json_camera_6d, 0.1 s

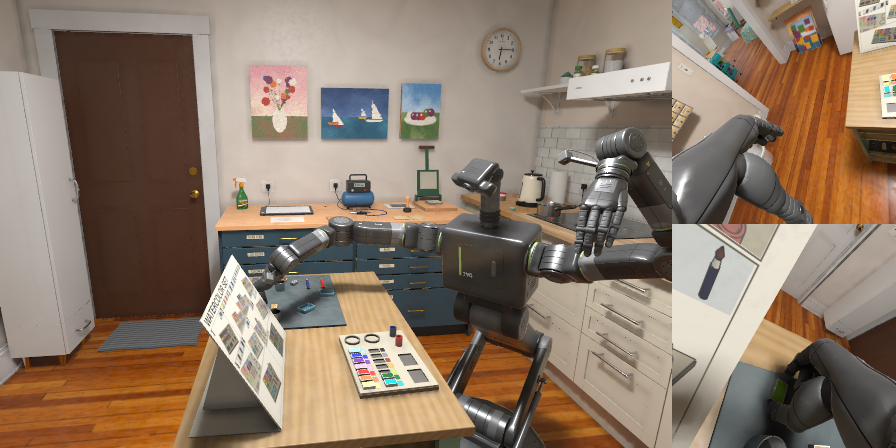R -271 302 1333, 0 97 24, -99 -4 15, 14, tips 15 26 124, 15 67 126, 6 44 73, -10 40 66, -21 40 59. L 532 39 850, 0 97 24, 67 -17 72, 96, tips 15 12 123, 21 -106 124, 4 -106 125, -13 -107 122, -28 -104 102. Base. Camera 632, 0 -97 -23
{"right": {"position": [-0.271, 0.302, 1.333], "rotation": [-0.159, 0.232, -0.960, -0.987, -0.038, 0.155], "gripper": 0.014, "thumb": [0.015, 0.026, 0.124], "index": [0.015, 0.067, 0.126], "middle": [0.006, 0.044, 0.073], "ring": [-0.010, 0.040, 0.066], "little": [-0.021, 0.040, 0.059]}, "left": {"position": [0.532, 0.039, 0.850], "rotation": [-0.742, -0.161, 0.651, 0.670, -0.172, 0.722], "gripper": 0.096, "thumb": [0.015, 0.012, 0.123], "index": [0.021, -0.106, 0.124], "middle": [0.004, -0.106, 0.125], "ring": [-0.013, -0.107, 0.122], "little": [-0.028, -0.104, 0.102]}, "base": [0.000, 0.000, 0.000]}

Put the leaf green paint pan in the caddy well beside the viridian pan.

{"right": {"position": [-0.269, 0.289, 1.329], "rotation": [-0.159, 0.232, -0.960, -0.987, -0.038, 0.155], "gripper": 0.000, "thumb": [0.016, 0.039, 0.121], "index": [0.017, 0.054, 0.122], "middle": [0.007, 0.044, 0.071], "ring": [-0.010, 0.040, 0.063], "little": [-0.021, 0.040, 0.056]}, "left": {"position": [0.532, 0.039, 0.850], "rotation": [-0.742, -0.161, 0.651, 0.670, -0.171, 0.722], "gripper": 0.096, "thumb": [0.015, 0.012, 0.123], "index": [0.021, -0.106, 0.124], "middle": [0.004, -0.106, 0.125], "ring": [-0.013, -0.107, 0.122], "little": [-0.028, -0.104, 0.102]}, "base": [0.000, 0.000, 0.000]}
